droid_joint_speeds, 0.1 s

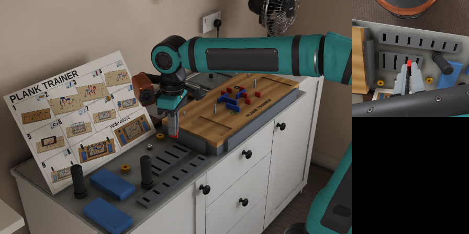R joints -39 -19 117 1 82 -6, 368 256 159, -1 1 -100, -71 70 1, 6. Camera -563 661 792, 79 -35 -50, -42 -91 -3

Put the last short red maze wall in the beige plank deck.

[0.58, 0.01, -0.01, 0.00, -0.02, -1.13, 1.00]
